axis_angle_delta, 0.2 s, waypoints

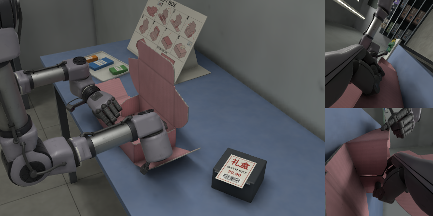R 477 -102 47, 70 24 -67, -14 97 20, 0, tips 17 35 110, 21 48 108, 5 46 63, -12 43 56, -28 40 51. L 361 -3 71, 32 -65 -69, 20 76 -62, 0, tips 21 -44 80, 20 -46 124, 5 -44 74, -11 -40 66, -27 -37 60. Base. Camera -36 -938 802, 44 72 -54, 85 -52 0

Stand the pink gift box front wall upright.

right position: -0.1 -0.1 -0.4; rotation: 0.00 -1.00 -0.01 7.7; thumb: 0.5 2.0 -1.0; index: -0.1 -1.9 -1.8; middle: 0.0 0.0 0.0; ring: 0.0 0.0 0.0; little: 0.0 0.0 0.0
left position: 0.0 -0.1 0.0; rotation: -0.06 0.01 -1.00 0.4; thumb: 0.0 -0.1 -0.1; index: 0.0 0.0 0.0; middle: 0.0 0.0 0.0; ring: 0.0 0.0 0.0; little: 0.0 0.0 0.0
base: 0.0 0.0 0.0
